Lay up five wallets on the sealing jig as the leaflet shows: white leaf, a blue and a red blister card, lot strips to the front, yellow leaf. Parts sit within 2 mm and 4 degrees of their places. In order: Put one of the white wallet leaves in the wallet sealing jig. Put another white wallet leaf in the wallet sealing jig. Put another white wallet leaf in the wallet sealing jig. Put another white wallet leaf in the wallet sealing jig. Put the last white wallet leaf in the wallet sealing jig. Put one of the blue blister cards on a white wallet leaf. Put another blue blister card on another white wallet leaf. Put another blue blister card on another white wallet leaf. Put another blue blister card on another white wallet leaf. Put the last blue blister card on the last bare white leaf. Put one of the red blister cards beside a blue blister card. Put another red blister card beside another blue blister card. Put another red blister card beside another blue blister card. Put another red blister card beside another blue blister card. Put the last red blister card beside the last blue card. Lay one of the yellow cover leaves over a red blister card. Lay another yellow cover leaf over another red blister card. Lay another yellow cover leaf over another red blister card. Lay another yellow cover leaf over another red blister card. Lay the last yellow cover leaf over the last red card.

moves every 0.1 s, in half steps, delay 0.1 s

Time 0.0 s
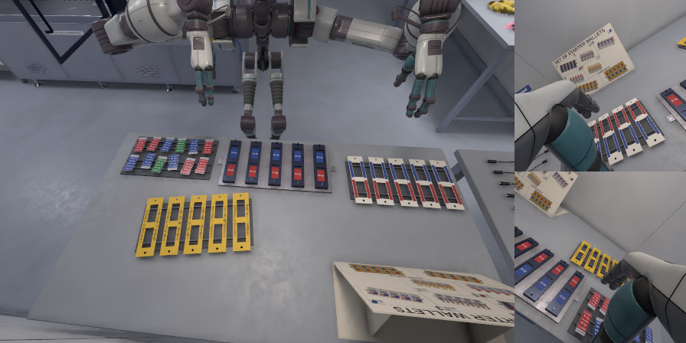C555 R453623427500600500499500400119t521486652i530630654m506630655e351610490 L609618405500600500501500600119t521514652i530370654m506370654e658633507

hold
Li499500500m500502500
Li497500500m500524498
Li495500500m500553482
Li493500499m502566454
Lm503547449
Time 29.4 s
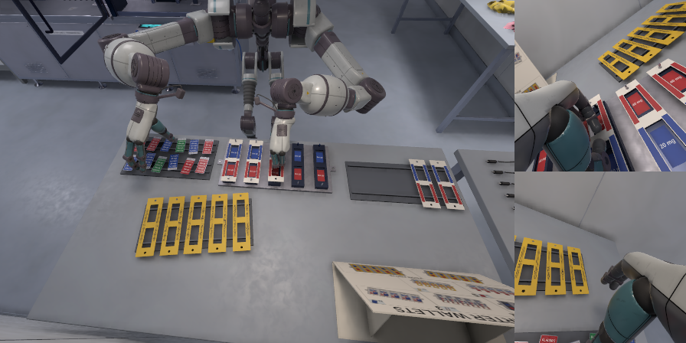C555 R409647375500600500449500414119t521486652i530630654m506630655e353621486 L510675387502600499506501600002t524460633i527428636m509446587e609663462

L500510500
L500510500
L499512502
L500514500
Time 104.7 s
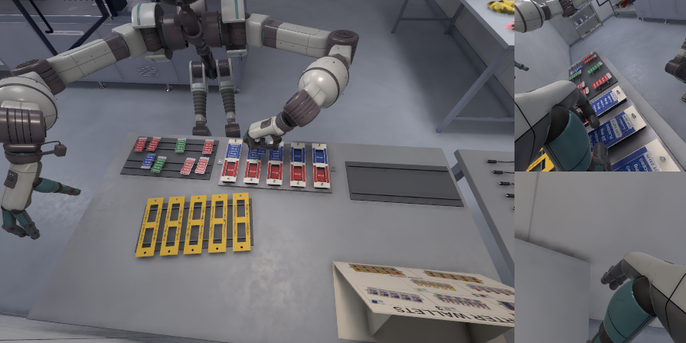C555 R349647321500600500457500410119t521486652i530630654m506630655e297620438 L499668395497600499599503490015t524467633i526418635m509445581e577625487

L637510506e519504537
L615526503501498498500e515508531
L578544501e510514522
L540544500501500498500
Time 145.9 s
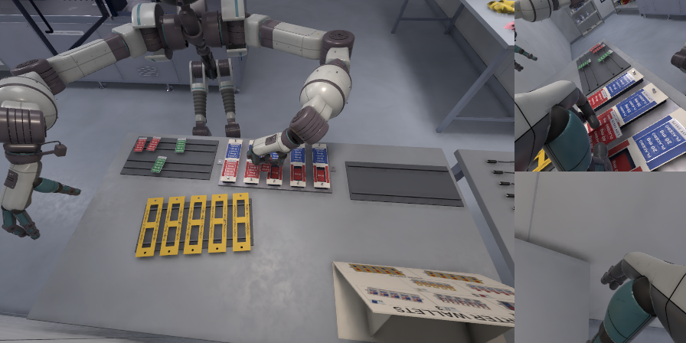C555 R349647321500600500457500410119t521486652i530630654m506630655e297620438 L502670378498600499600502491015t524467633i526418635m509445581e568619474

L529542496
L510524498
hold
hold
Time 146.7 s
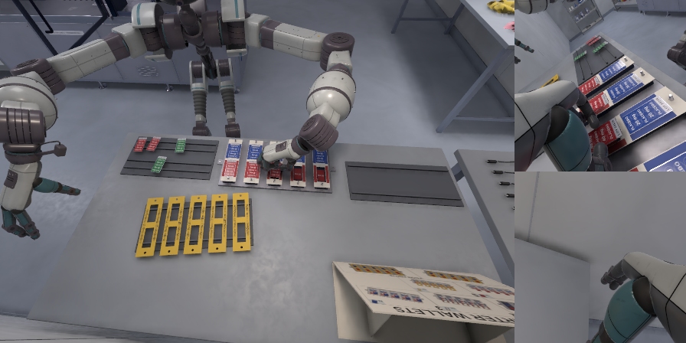C555 R349647321500600500457500410119t521486652i530630654m506630655e297620438 L508676377499600499600501492015t524467633i526418635m509445581e570623476

L499512502
L500508500
L500506500
Lt500499500i500501500
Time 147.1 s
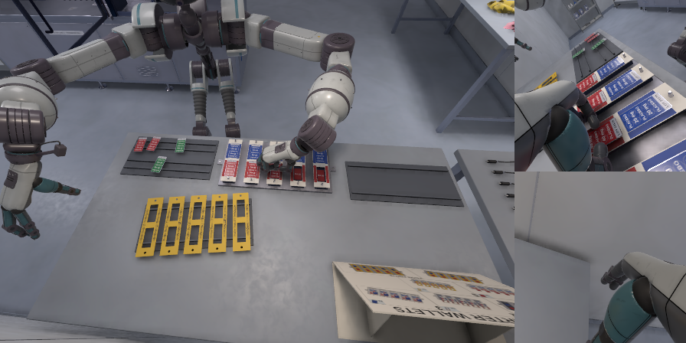C555 R349647321500600500457500410119t521486652i530630654m506630655e297620438 L508679377500600498600500492015t524467633i526418635m509445581e570623476

Lt500501500i500499500
hold
Lt500502500i500499500
Li500498500
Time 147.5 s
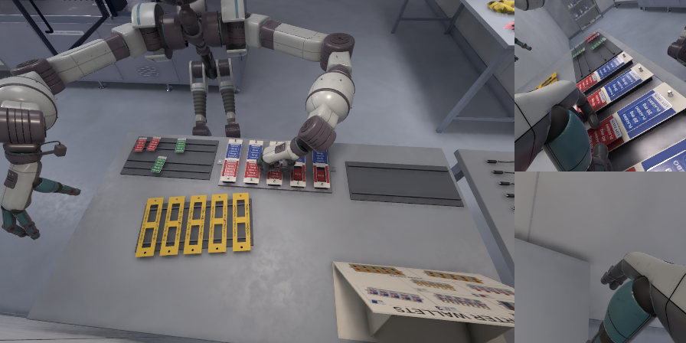C555 R349647321500600500457500410119t521486652i530630654m506630655e297620438 L508679377500600498600500492016t524468633i526418635m509445581e570624476

Lt500503500i499496500m500500502
Lt500503500i499495500m500501506
Lm500500507
Lm500500507
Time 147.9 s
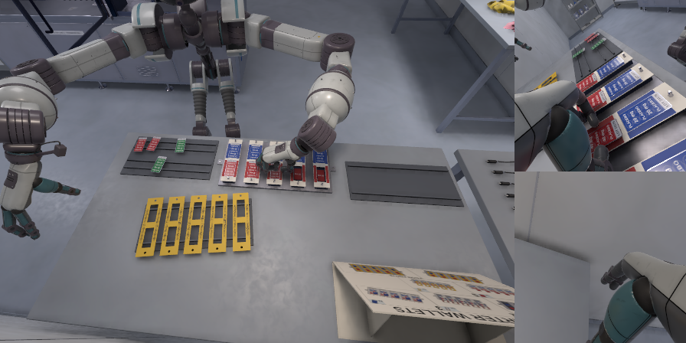C555 R349647321500600500457500410119t521486652i530630654m506630655e297620438 L508679377500600498600500492021t524471633i525413635m509446585e570624476

Lm500500505
Lm500500504
hold
hold
L498502499501502490500
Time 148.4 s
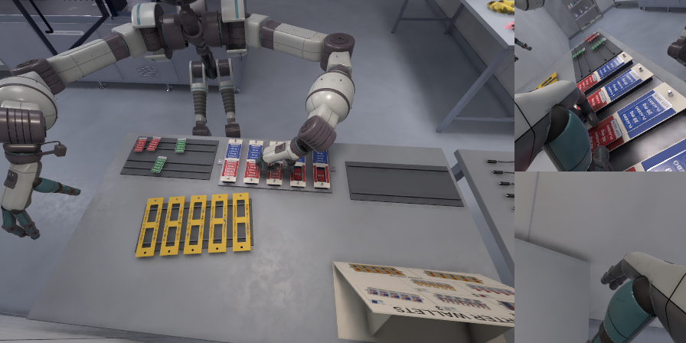C555 R349647321500600500457500410119t521486652i530630654m506630655e297620438 L508679377500600498600500492022t524471633i525412635m509446592e570624476

L497502497501502483500t500498500i500502500e487478484
L496500499503502484500t500495500i501505500
hold
Lt500501500i501505500
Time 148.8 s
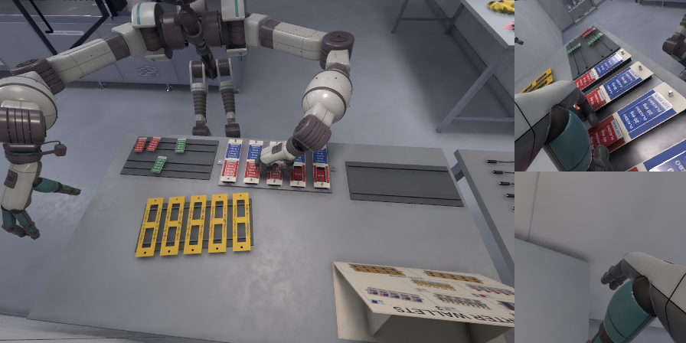C555 R349647321500600500457500410119t521486652i530630654m506630655e297619439 L508679377508600499599492491019t524470633i525414635m509445593e568621474

Lt500500499i499500500
Lt500497499i500502500m500500496
Li500502499
Lm500500496
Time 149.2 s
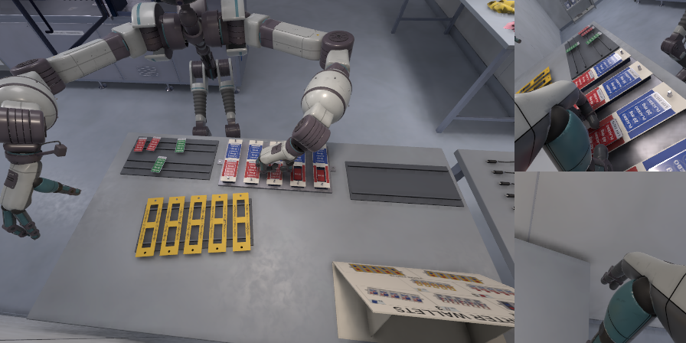C555 R349647321500600500457500410119t521486652i530630654m506630655e297620439 L508679377509600499599491491017t524469633i526418635m509445592e568620474

L500498500t500496499i500503499m500500496
L498496499m500500496
L498494499m500500496
L498492499t500496499i500502500m500500496
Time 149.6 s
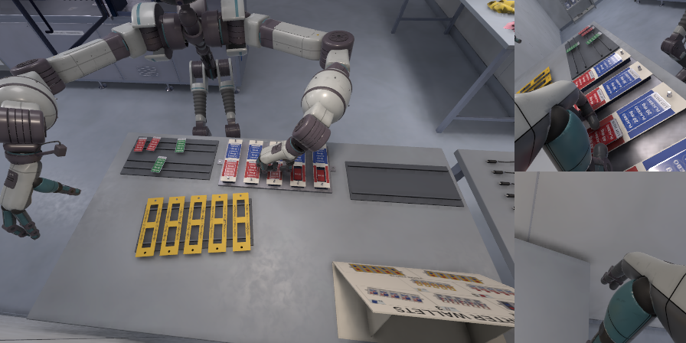C555 R349647321500600500457500410119t521486652i530630654m506630655e297620438 L508678377509600499599491491014t524467633i526420634m509445586e568620474

L497488500m500500496
L497486500t500496499
L497484500t500498500i500497501m500501510
Lm500502510
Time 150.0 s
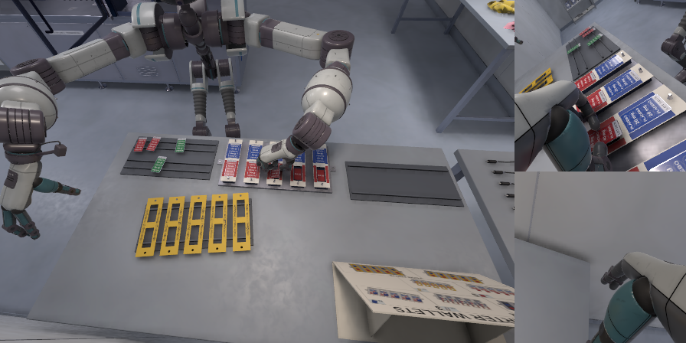C555 R349647321500600500457500410119t521486652i530630654m506630655e297620439 L508676377509600499599491491011t524465633i526422634m509445581e568620474

Lm500500509
hold
Lt500501500i499499500m500499502
Lt500505500i499496500
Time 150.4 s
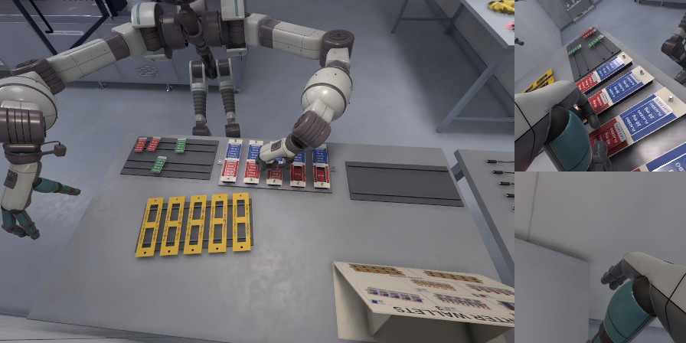C555 R349647321500600500457500410119t521486652i530630654m506630655e297620439 L508675377509600499599491491011t524464633i526419635m509446592e568619474

Lt500508501i499493500
hold
Lt500503500
hold
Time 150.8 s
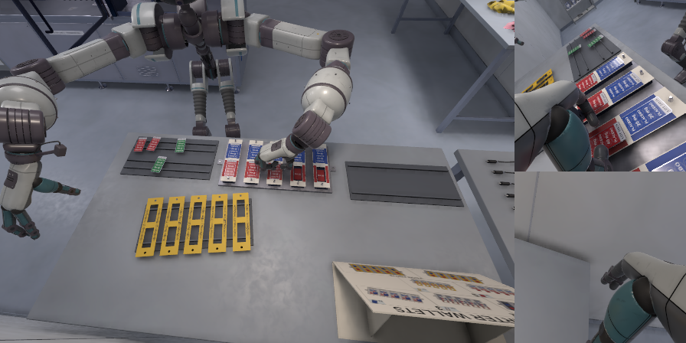C555 R349647321500600500457500410119t521486652i530630654m506630655e297620439 L508675377509600499599491491021t524471634i525413635m509446593e568619474

hold
L500512500
L503526500502500504500t500499500
L503528500t500496500i500504500
Lt500495500i500505500
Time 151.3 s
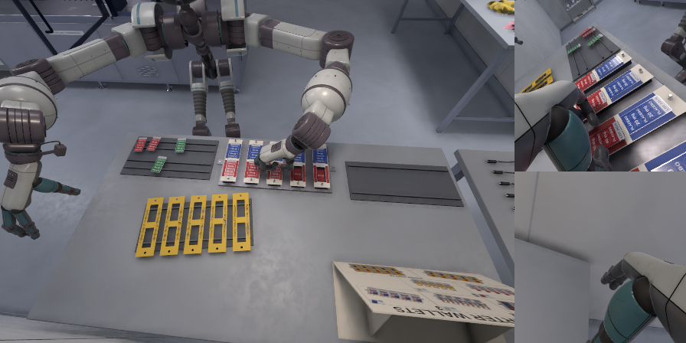C555 R349647321500600500457500410119t521486652i530630654m506630655e297620439 L508677377508600500599492491022t524471633i525412635m509446593e568621474

L500504500
Lt500502500i501504501
Lt500501499i500501500m500500499
Lt500499499i500502499m500501496
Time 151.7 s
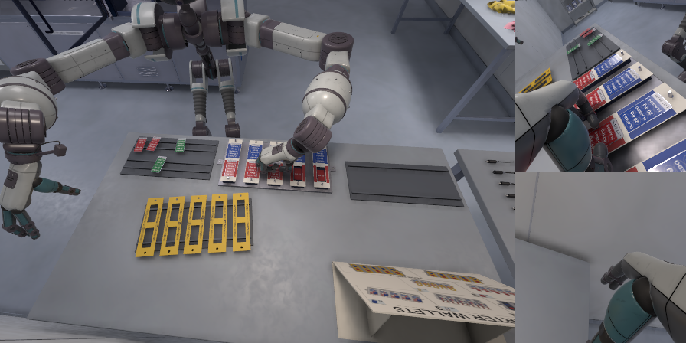C555 R349647321500600500457500410119t521486652i530630654m506630655e297620439 L508679377507600500599493491015t524467633i526417635m509446593e568622474

Lt500496499i500502499
Lm500500496
Lt500498500i500502500m500500496
Li500503500m500500496
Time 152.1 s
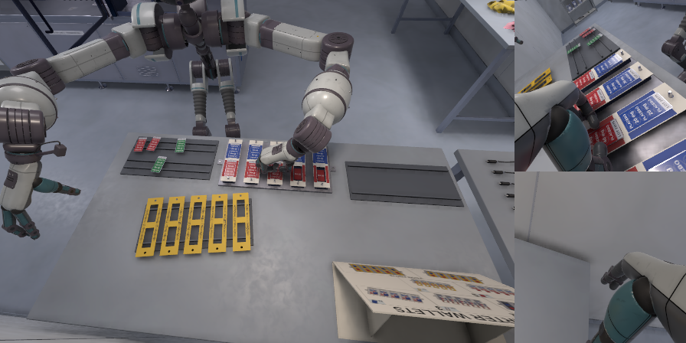C555 R349647321500600500457500410119t521486652i530630654m506630655e297620439 L508679377507600500599493491012t524465632i526419634m509447589e568622474

Lt500499500m500500496
Lt500499500m500500496
L503500500t500498500i500503500m500499497
Lt500501501i500499501m500499501
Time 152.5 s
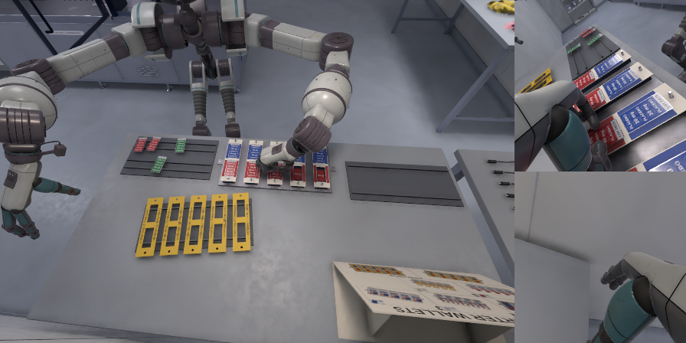C555 R349647321500600500457500410119t521486652i530630654m506630655e297620439 L508679377507600500599493491011t524464632i526419634m509446584e568622474

L503498500t500501501i500500501m500500508
L501496498m500500508
L501492498m500500507
L501490498
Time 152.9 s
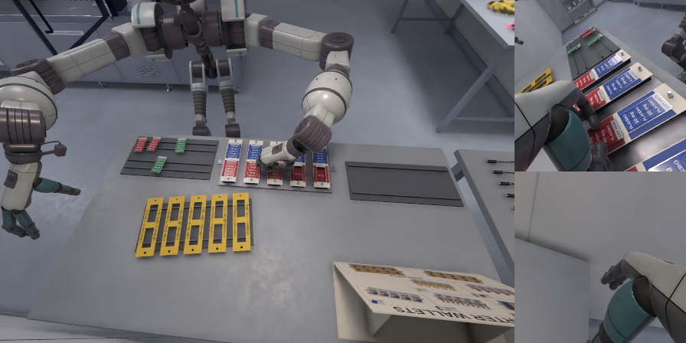C555 R349647321500600500457500410119t521486652i530630654m506630655e297620439 L508679377507600500599493491012t524464633i526418636m509446589e568622474

L500486500i500501499m500500502
L500484500
L500488500
L500494500
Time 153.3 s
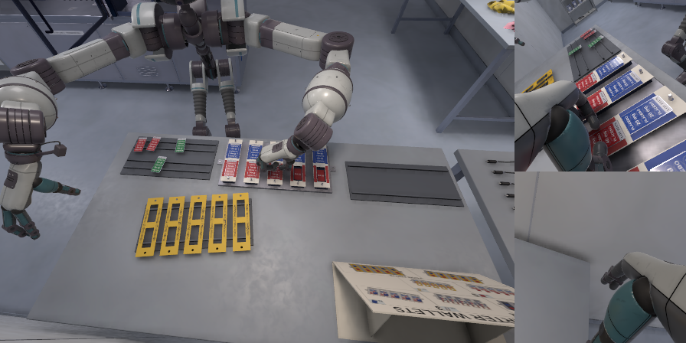C555 R349647321500600500457500410119t521486652i530630654m506630655e297620439 L508676377507600500599493491012t524465633i526419635m509446592e568621474

hold
hold
L487480502t500501500i500499500e497484497
L469464508t500504500i500495500
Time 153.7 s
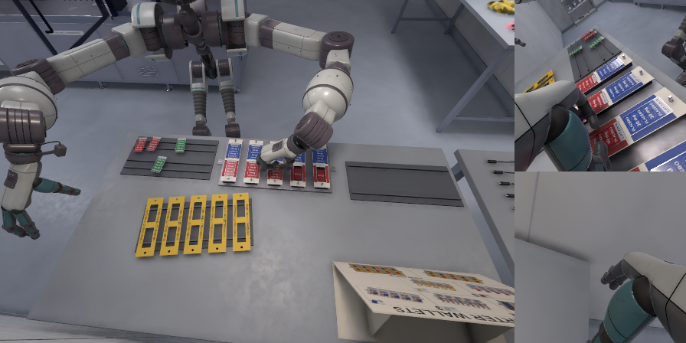C555 R349647321500600500457500410119t521486652i530630654m506630655e297620439 L508675377507600500599493491012t524465633i526419635m509446593e568621474

L432460518t500505500i499494500
L399476533500502500500e492490491
L377488537500504503500e486488483
L371494538e483486480
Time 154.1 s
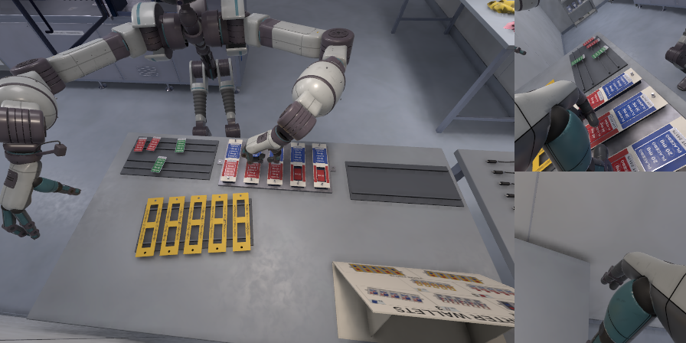C555 R349647321500600500457500410119t521486652i530630654m506630655e297619439 L493669382507600500599493490019t524469633i525413635m509446593e567617473

L370498539e476490472
L369500541500502503500e473494470
L367500539500504506500e469494466
L367500539e464490462
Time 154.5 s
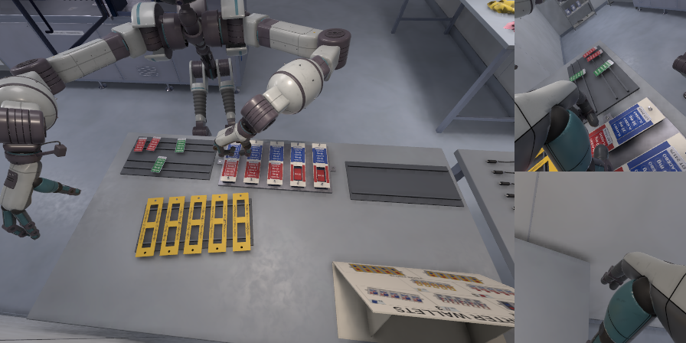C555 R349647321500600500457500410119t521486652i530630654m506630655e297619439 L467668389507600500599493489020t524470633i525413635m509446593e563615468

L369504541500502506500e457494455
L369502541502502504500e452492454
L367496539500504506500e448488453
L367498542e440490450
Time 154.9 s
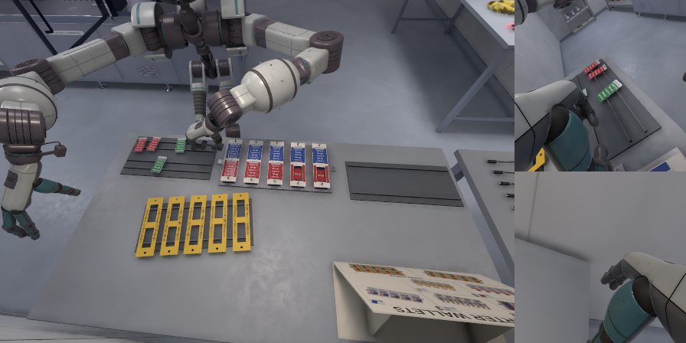C555 R349646321500600500457500410119t521486652i530630654m506630655e297619439 L441668397505600501599496487020t524470633i525413635m509446593e554613459

L367502542499504504500e436494449
L366498538e430488449
L367500539500502506500e425488450
L367500539500502506500e415488449
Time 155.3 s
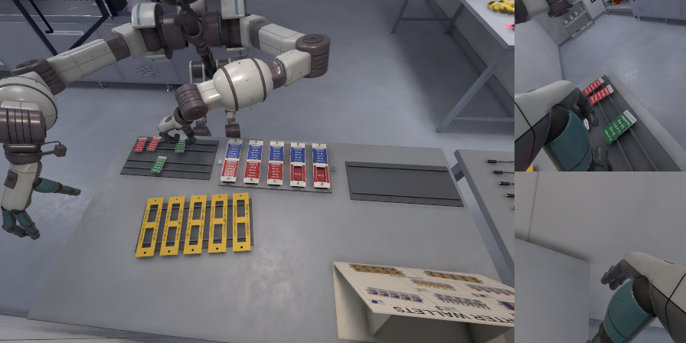C555 R349647321500600500457500410119t521486652i530630654m506630655e297620438 L414668406503600500599497485020t524470633i525413635m509446593e541610449

L370500539e414484453
L375502536499502504500e413482458
L398512531500502503500e426490466
L425518520
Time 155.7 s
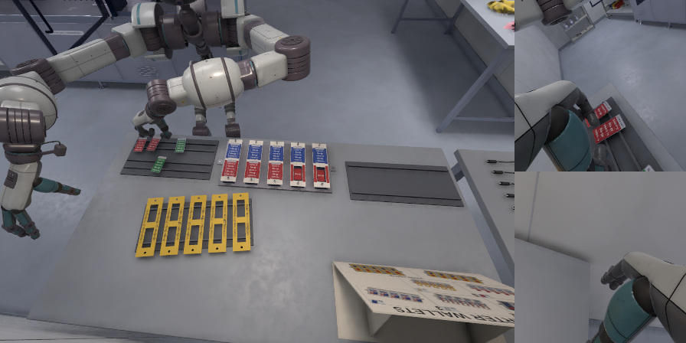C555 R349647321500600500457500410119t521486652i530630654m506630655e297620438 L389669414501600501599499483020t524470633i525413635m509446593e523606439

L461514512
hold
hold
hold
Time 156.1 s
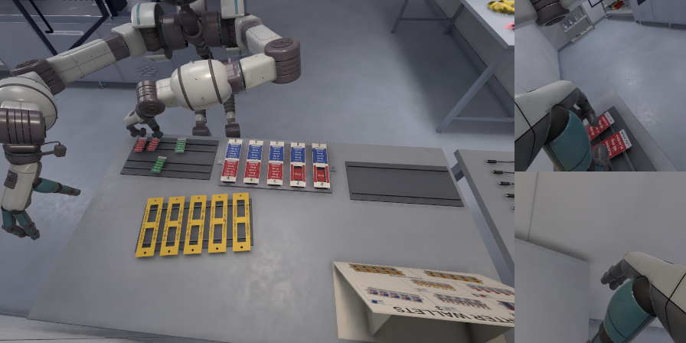C555 R349647321500600500457500410119t521486652i530630654m506630655e297620438 L382671416501600501599499483020t524470633i525413635m509446593e515606436

hold
L500516497
L500532497
L503546497499500502500e503522497
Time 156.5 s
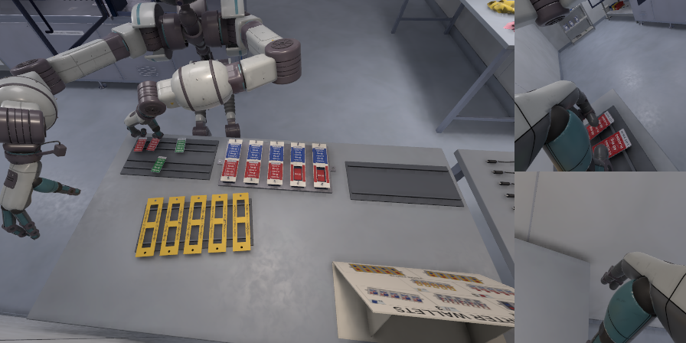C555 R349647321500600500457500410119t521486652i530630654m506630655e297620438 L382673416501600501599500483020t524470633i525413635m509446593e515607436

L503548500e500518497
L502542501
L500532500
L500518500
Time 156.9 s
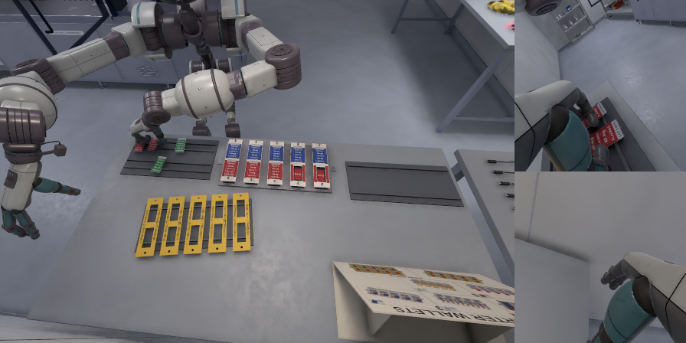C555 R349647321500600500457500410119t521486652i530630654m506630655e297619439 L382681415500600500599500483020t524470633i525413635m509446593e516611435

hold
hold
Lt500498500i500501500
Lt500495500i501505500
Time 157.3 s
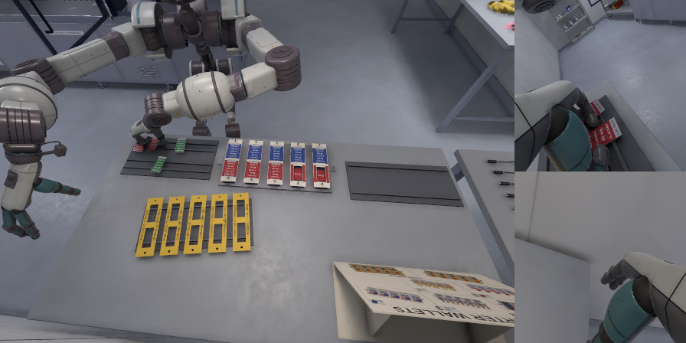C555 R349647321500600500457500410119t521486652i530630654m506630655e297619439 L382683415500600500599500483020t524470633i525413635m509446593e516612435

hold
Lt500498500i500501500
Lt500500499i500501499m500500499
Lt500499499i500502499m500500496
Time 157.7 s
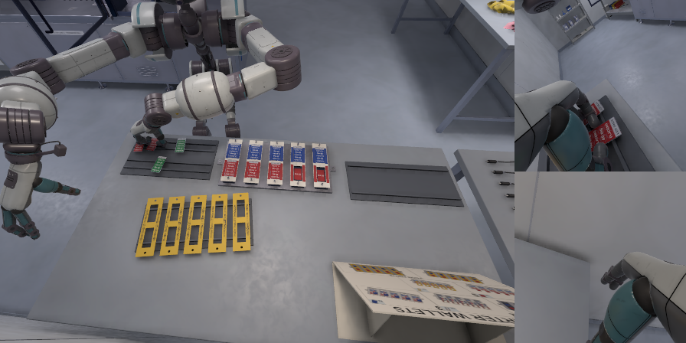C555 R349647321500600500457500410119t521486652i530630654m506630655e297619439 L382683415500600500599500483015t524467634i526416635m509446593e516612435

Lt500499499
Lt500497499i500503499m500500496
Lm500500496
L500502500m500500496
